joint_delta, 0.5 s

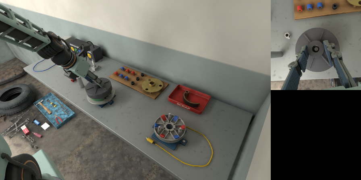R joints -65 12 -22 125 -25 21 -129, 416 296 113, 44 12 -89, 26 -97 0, 41. Torso joints 332. Camera 164 -288 588, 47 57 -68, 71 -70 -10

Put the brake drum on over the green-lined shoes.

R494523492512482466526490
